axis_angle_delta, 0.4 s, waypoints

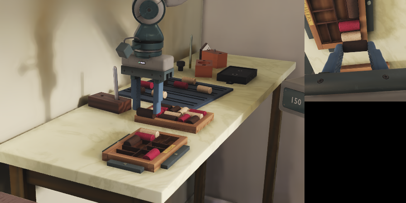R 626 -131 903, 0 0 -100, 43 -90 0, 43. Base. Camera 1238 738 1248, -56 -77 -30, -81 58 2

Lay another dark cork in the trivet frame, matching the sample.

position: 8.0 5.0 -1.1; rotation: -0.02 -0.01 1.00 1.4; gripper: 3.7
